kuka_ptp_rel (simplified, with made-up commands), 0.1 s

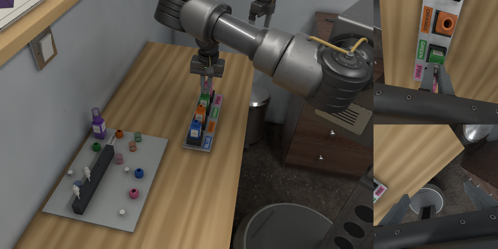R joints 107 33 -112 99 -76 12 155, 541 -265 204, 0 0 -100, 0 -100 0, 110. L joints 99 11 -116 98 -64 5 116, 506 100 115, 0 0 -100, 87 50 0, 10. Torso joints 766. Base. Camera -69 847 815, 48 -55 -68, -73 -68 3

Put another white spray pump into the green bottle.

R: PTP_REL {A1 0.01, A2 0.04, A3 0.01, A4 0.06, A5 0.00, A6 -0.01, A7 0.03}
L: PTP_REL {A1 0.02, A2 -0.02, A3 0.03, A4 0.06, A5 -0.03, A6 -0.03, A7 0.08}
L: GRIP(30.3)
